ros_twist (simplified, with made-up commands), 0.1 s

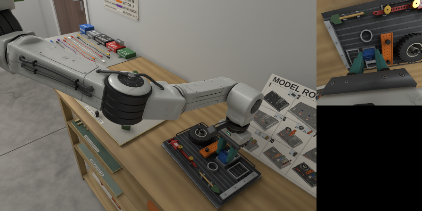R 791 -451 70, -3 2 -100, 15 99 2, 34. Base. Camera 270 -661 649, 55 58 -60, 74 -67 3

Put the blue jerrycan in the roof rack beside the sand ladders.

twist: {linear: {x: -0.005, y: 0.001, z: -0.010}, angular: {x: -0.03, y: -0.07, z: 0.00}}
gripper: {position: 0.028}
cmd_vel: {linear: {x: 0.000, y: 0.000}, angular: {z: 0.00}}
